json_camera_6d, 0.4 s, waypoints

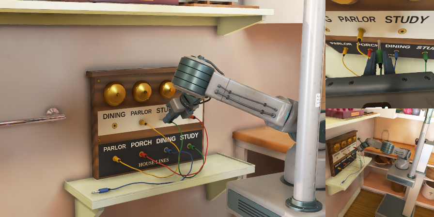R 21 40 1736, -53 53 66, 73 -10 67, 13. Base. Camera 551, 0 -99 -17
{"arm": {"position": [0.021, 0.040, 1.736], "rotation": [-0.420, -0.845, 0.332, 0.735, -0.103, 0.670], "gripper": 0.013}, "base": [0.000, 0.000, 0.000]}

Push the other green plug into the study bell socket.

{"arm": {"position": [0.050, 0.043, 1.783], "rotation": [-0.346, -0.855, 0.386, 0.827, -0.083, 0.556], "gripper": 0.000}, "base": [0.001, 0.000, 0.000]}
